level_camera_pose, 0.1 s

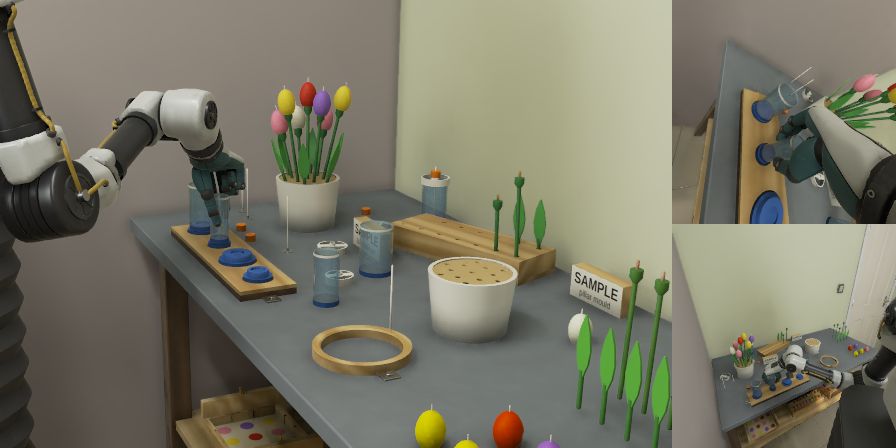R -193 454 1570, 15 99 3, 9 -4 99, 23, tips 13 27 123, 24 64 125, 7 66 125, -10 44 55, -22 42 51. Base. Camera 523, 0 29 96, 100 -1 0
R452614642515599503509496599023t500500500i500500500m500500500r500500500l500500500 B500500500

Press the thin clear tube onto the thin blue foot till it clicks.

R452614642514599500509498600008t506535486i497484495m499481492l501499501
